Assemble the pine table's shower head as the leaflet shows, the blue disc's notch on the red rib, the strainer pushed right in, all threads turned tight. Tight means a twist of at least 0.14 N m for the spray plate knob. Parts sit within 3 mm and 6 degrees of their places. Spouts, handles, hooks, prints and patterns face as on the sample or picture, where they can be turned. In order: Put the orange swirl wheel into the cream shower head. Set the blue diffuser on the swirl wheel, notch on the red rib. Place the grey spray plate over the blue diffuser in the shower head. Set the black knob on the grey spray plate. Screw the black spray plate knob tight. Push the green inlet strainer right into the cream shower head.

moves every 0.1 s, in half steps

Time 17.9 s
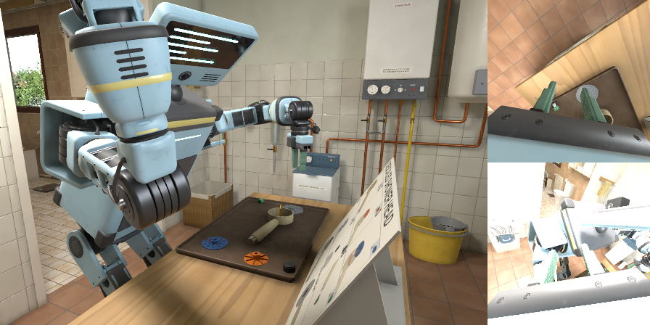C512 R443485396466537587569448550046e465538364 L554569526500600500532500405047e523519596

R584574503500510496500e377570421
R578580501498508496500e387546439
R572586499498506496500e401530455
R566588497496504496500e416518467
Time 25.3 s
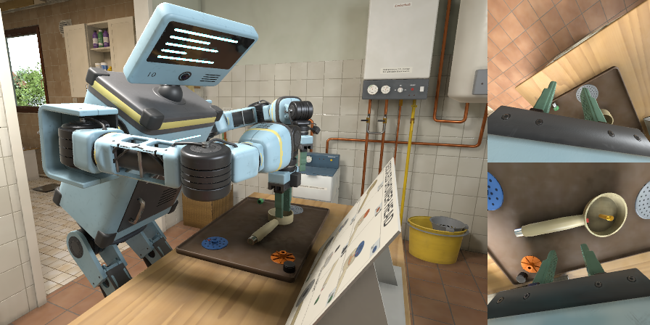C512 R530583449500600500549499587045e483536387 L554569526500600500532500405047e523520596

R489508400
R489506402
R491506408
R493506418
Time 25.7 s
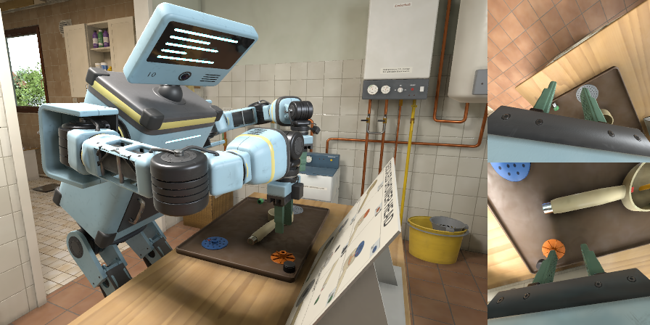C512 R528585428500600501549499587045e474537373 L554568526500600500532500405047e523520596

R495506440
R496504464
R498502484
hold
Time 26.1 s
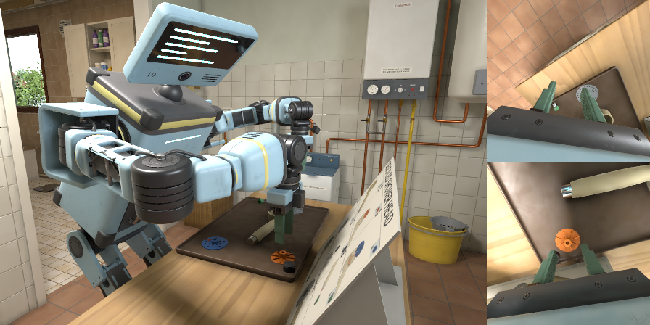C512 R527586419500600500549500587045e469537367 L554569526500600501532500405047e523520596

hold
hold
R500510500500500500485
R500524500
